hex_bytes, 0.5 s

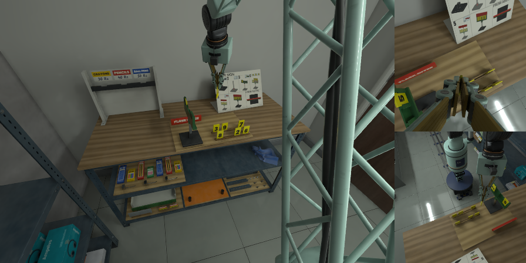R 113 353 848, 13 92 36, 94 0 -33, 4. Base. Camera 710, 0 63 78, 100 0 0

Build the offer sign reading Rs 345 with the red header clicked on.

5F54215AE9AA80E3C6FFF800800800
